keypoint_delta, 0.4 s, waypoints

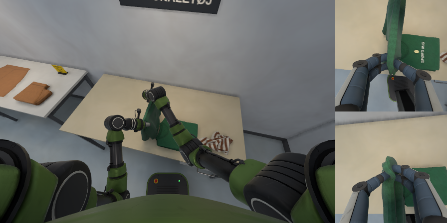R -105 675 547, 9 86 51, 98 2 -20, 2, tips 0 -9 142, 12 10 145, -12 10 145. L -153 676 343, 9 86 51, 98 2 -20, 3, tips 0 10 142, 12 -10 145, -12 -9 145. Base. Head 0 57. Camera 1831, 0 84 54, 100 0 0

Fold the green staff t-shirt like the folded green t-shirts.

R541538495494505492486506494t500523487i500481491m500481491 L540538494488505494496504491t500477487i500518491m500519492 B500500500 E499500
